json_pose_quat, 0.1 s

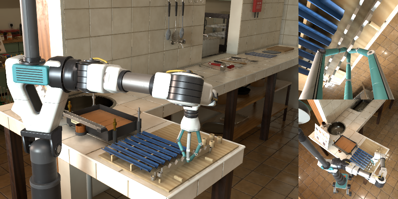R 222 -568 43, 0 0 -100, -49 -87 0, 1, tips 0 -12 198, 2 4 196, -4 4 197. Base. Camera -1115 -669 743, 93 20 -31, 21 -98 2
{"arm": {"position": [0.222, -0.568, 0.043], "rotation": [0.001, 0.967, -0.254, 0.002], "gripper": 0.001, "thumb": [0.000, -0.012, 0.198], "index": [0.002, 0.004, 0.196], "middle": [-0.004, 0.004, 0.197]}, "base": [0.000, 0.000, 0.000]}

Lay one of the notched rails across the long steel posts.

{"arm": {"position": [0.221, -0.568, 0.047], "gripper": 0.009, "thumb": [0.000, 0.006, 0.191], "index": [-0.012, -0.008, 0.189], "middle": [0.007, -0.010, 0.190]}}
